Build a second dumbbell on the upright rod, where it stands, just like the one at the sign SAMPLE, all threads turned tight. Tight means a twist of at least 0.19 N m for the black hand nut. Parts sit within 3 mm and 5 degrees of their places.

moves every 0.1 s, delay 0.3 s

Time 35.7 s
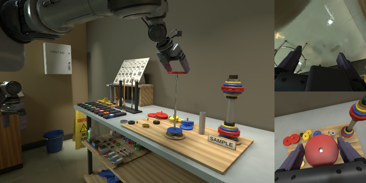C507 R548496426553571546565500424085e497460323 L335574444500600500599500485094e293541367

R500538500e497505495 Le500501500
R500546500e497506496 Le500502500
R500549500e498505497
R501549499e500504501 Le500499500
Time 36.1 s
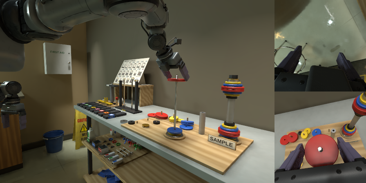C507 R548506426553571546565500424085e496460322 L335574444500600500599500485094e293541367

R501550499e502503503
R500550500e505503507
R500549500e507503511
R501549500e509504515
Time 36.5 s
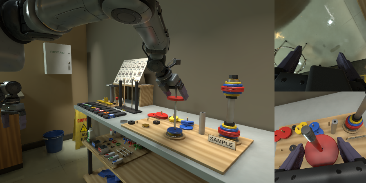C507 R548529426553571546565500424085e496462321 L335574444500600500599500485094e293541367

R501545500e510504518
R501538500e510503518
R501527500
R501518500499500500510
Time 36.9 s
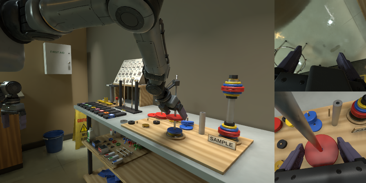C507 R548552426553571546565500424085e499464326 L335574444500600500599500485094e293541367

R501508500
R501502500e502498504
Re501498502
hold
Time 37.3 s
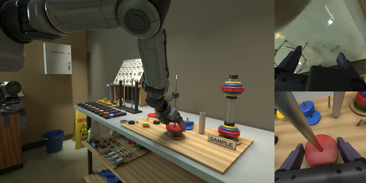C507 R548563426554571545565500424085e503465334 L335574444500600500599500485094e293541367

hold
hold
hold
hold
R490490499
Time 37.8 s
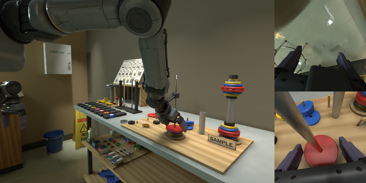C507 R548563426554571545565500424094e503464334 L335574444500600500599500485094e293541367

R479480498
R469476501501502501500
R463475509502504502500
R467480525502505502500e506504511
R477487539501505502500e517507533
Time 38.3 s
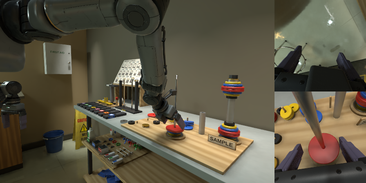C507 R543558426554571545565500424094e502463331 L335574444500600500599500485094e293541367

R489492548501505502500e521505551
R501496551501506503500
R508498551501506503500
R512499551502506503500
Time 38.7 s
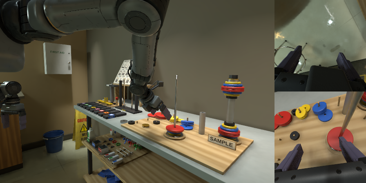C507 R529550435554572544560503420094e504464335 L335574444500600500599500485094e293541367

R514500549502506503500
R515500548501505502500
R516502549501504502500e496494556
R517503549501504502500
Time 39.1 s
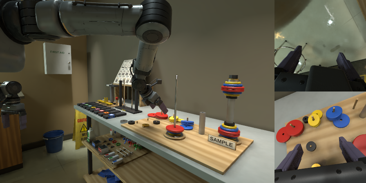C507 R532549458555573541552508415094e511463362 L335574444500600500599500485094e293542367

R518503549501504502500
R516506546501503501500
R513505538
R510504527500500500500
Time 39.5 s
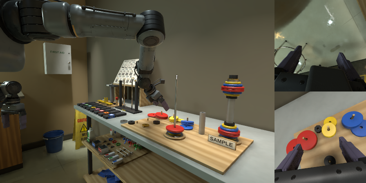C507 R540550480555574538545511412094e509461387 L335574444500600500599500485094e293541367

R506502514
hold
hold
hold
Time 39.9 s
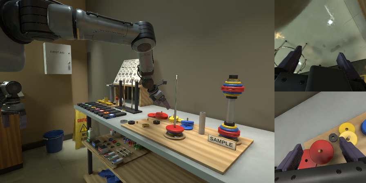C507 R545552497555575537543512410094e504464405 L335574444500600500599500485094e293541367

hold
hold
R499510501
R498521502e494507511
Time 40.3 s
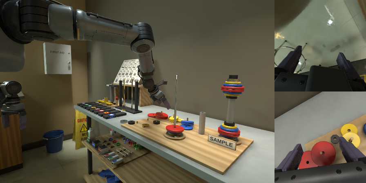C507 R546552498555575537543512410094e503464406 L335574444500600500599500485094e293541367

R497527502
R496526503500500500500
R497523501
R498516501
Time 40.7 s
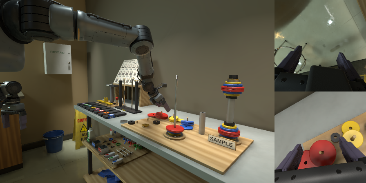C507 R545558498556575537543512410094e502466408 L335574444500600500599500485094e293541367

R499508500
R499502500
hold
R500499500500500500460
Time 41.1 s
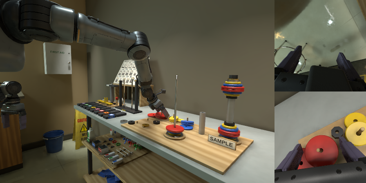C507 R544567499555575536543512410094e499470412 L335574444500600500599500485094e293541367

R500500500500500500460
R500500500500500500460
hold
R500500500500500500460
R500500500500500500490
R500500500500500500490
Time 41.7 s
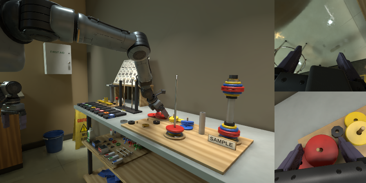C507 R544567499556575536543512410083e499471412 L335574444500600500599500485094e293541367

R500500500500500500490
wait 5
R500488500
R500475500
R502465500
R502461497
R501457489499499500500
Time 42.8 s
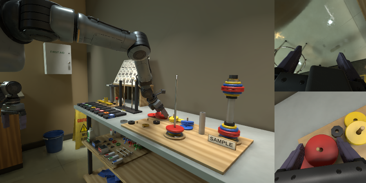C507 R544565499555575536543512410082e500470411 L335574444500600500599500485094e293541367

R501454481499498499500
R502454474500497498500e515480461
R502456469499496498500e513486456
R502458467499496498500e510493453
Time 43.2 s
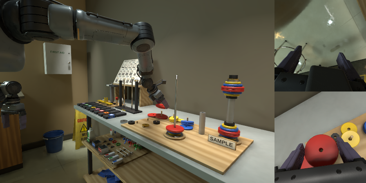C507 R544549496555575536543511411082e504462404 L335574444500600500599500485094e293541367

R503459466499495498500
R503459466499495497500
R502460465499495497500
R502460465499495497500
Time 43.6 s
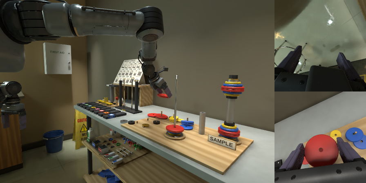C507 R545530483555574539549509413082e510456385 L335574444500600500599500485094e293541367

R503461464499495497500
R503463462499495498500
R503465460499495498500
R503470457499495497500
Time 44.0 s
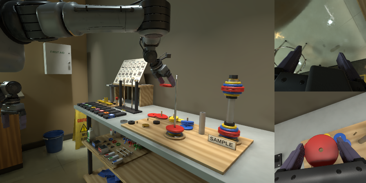C507 R545512468555572542556506417082e511459365 L335574444500600500599500485094e293541367

R502476454499496498500e489513462
R502485451499497498500e485508457
R502494451499498498500e481503453
R502501458e480497457
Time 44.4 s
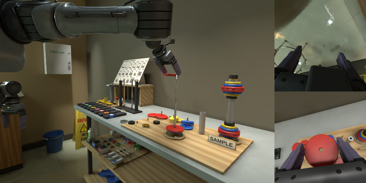C507 R546497450554571545562502422082e508466348 L335574444500600500599500485094e293541367

R502504470500499500500e482492465
R501502485e489493480
Re497499494
hold
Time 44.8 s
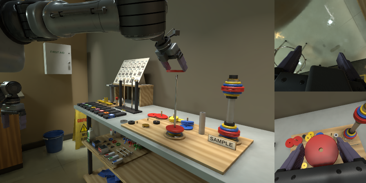C507 R547494429554570546565500424082e500468329 L335574444500600500599500485094e293541367

hold
hold
hold
R501501501
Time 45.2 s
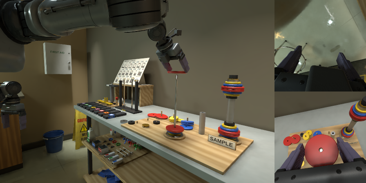C507 R547495425554571546565500424082e498466324 L335574444500600500599500485094e293542367

R501503501499500500500e500492499
R501505501e499489499
R500508500e498494496 Le500501500
R500517500
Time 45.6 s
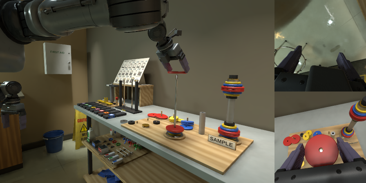C507 R547496426554571546565500424082e498466324 L335574444500600500599500485094e293541367

R500526499
R500536499
R500545499e495505492
R500548500e496508497
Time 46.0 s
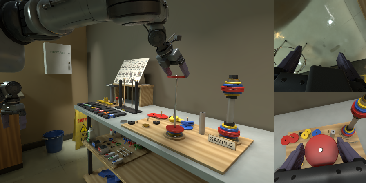C507 R548502426553571546565499424082e497463323 L335574444500600500599500485094e293542367

R500548500e498507498
R500548499e499504501
R500549499e502503505
R500548500e505502508
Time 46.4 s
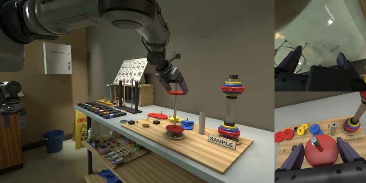C507 R548522426554571546565499424082e495465321 L335574444500600500599500485094e293541367

R500548499e507502511
R500542499e507504513
R500537499
R501526500
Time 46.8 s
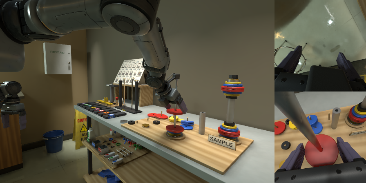C507 R548544426554571546565500424082e497467323 L335574444500600500599500485094e293541367

R501517500500500500511
R500508500e505495509
Re502497504
hold
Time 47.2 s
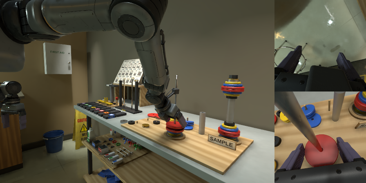C507 R548559426553571546565500424082e500467329 L335574444500600500599500485094e293541367

hold
hold
hold
hold
